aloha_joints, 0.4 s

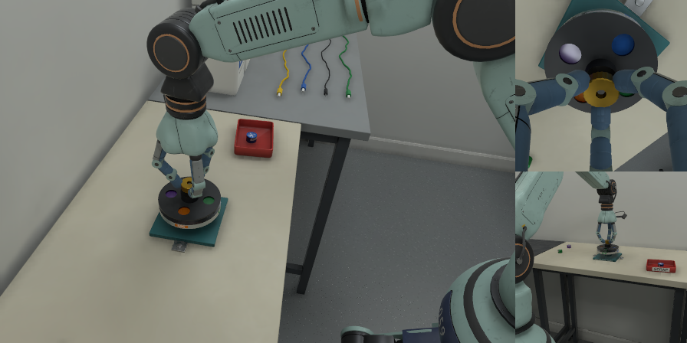R joints 6 27 76 1 65 168, 552 -61 92, 0 0 -100, -100 -9 0, 23, tips 0 -19 145, 16 10 146, -17 10 146. Torso joints 157. Camera 392 411 547, 7 -76 -65, -98 -16 8
[0.109, 0.474, 1.334, 0.021, 1.134, 2.933, 0.16, 0.000, -0.019, 0.145, 0.016, 0.010, 0.146, -0.017, 0.010, 0.146, 0.157]

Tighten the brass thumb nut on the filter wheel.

[0.109, 0.473, 1.332, 0.021, 1.137, 2.892, 0.20, 0.000, -0.023, 0.146, 0.019, 0.012, 0.146, -0.020, 0.011, 0.146, 0.157]
